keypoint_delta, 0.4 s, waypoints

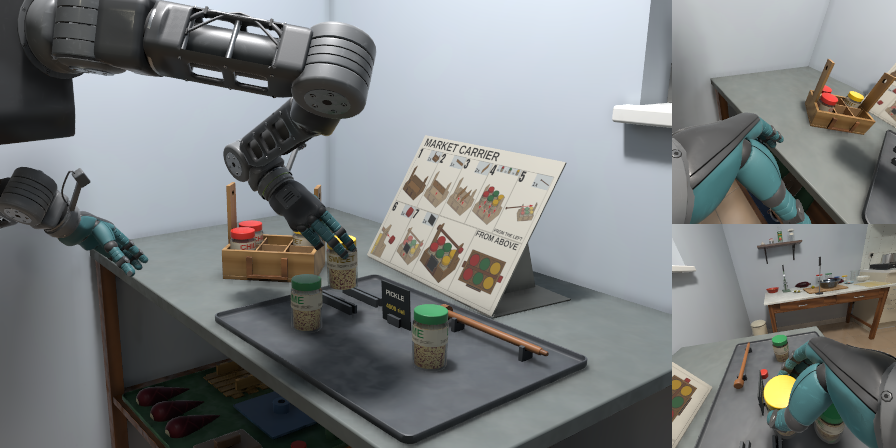R 9 336 1171, 62 77 15, 24 -1 -97, 44, tips 16 17 124, 24 75 125, 6 77 125, -10 42 56. L -358 389 1221, 69 72 -3, 11 -15 -98, 96, tips 15 12 123, 21 -106 124, 4 -106 125, -13 -107 122. Base. Camera 474, 0 25 97, 100 0 0

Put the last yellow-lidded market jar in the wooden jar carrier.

R452466607453510523473516564t502521496i499490498m500490498r500500500 L500500500499500500499500500 B500500500
